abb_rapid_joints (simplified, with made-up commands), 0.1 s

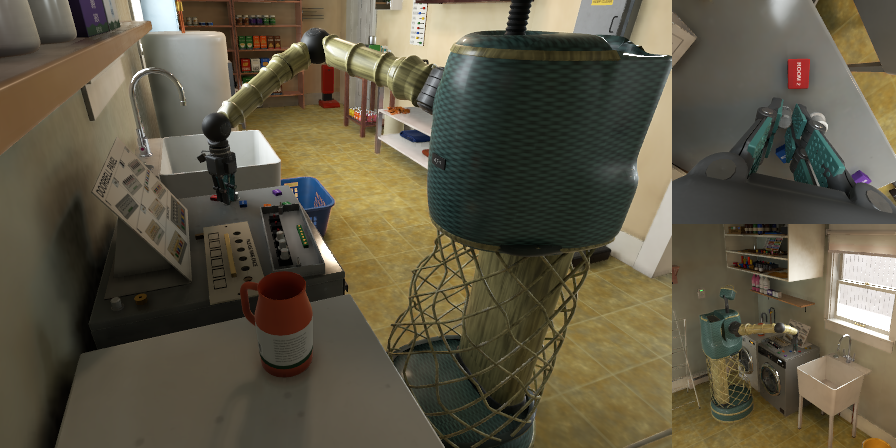R joints 116 60 42 102 98 64 -92, 711 -443 29, 0 -1 -100, -80 -61 1, 15. Torso joints 668. Base. Camera 718 813 573, -26 -84 -47, -96 29 1
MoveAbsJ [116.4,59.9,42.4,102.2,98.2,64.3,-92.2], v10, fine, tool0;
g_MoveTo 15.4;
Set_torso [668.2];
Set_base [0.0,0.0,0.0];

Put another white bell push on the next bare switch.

MoveAbsJ [116.5,60.0,42.4,102.3,98.2,64.4,-92.2], v10, fine, tool0;
g_MoveTo 0.0;
